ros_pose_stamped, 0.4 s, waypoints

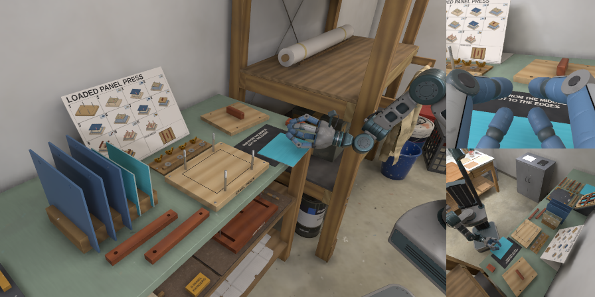R 624 250 86, 72 70 0, 50 -51 -70, 32, tips 0 -25 157, 25 0 158, 0 25 158, -25 0 158. Base. Camera -250 914 666, 78 -33 -54, -38 -93 2
pose: {position: {x: 0.6236, y: 0.2499, z: 0.0856}, orientation: {x: -0.707, y: 0.003, z: -0.505, w: 0.495}}
gripper: {position: 0.0317}
thumb: {thumb_x: 0.0000, thumb_y: -0.0253, thumb_z: 0.1573}
index: {index_x: 0.0253, index_y: 0.0000, index_z: 0.1576}
middle: {middle_x: 0.0000, middle_y: 0.0254, middle_z: 0.1577}
ring: {ring_x: -0.0253, ring_y: 0.0000, ring_z: 0.1576}
base: {forward: 0.0000, left: 0.0000, turn_left: 0.000}

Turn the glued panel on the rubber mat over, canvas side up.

pose: {position: {x: 0.6236, y: 0.2496, z: 0.0857}, orientation: {x: -0.707, y: 0.003, z: -0.505, w: 0.494}}
gripper: {position: 0.0314}
thumb: {thumb_x: 0.0000, thumb_y: -0.0255, thumb_z: 0.1579}
index: {index_x: 0.0250, index_y: 0.0000, index_z: 0.1578}
middle: {middle_x: 0.0000, middle_y: 0.0252, middle_z: 0.1579}
ring: {ring_x: -0.0251, ring_y: 0.0000, ring_z: 0.1578}
base: {forward: -0.0991, left: 0.0033, turn_left: -0.070}
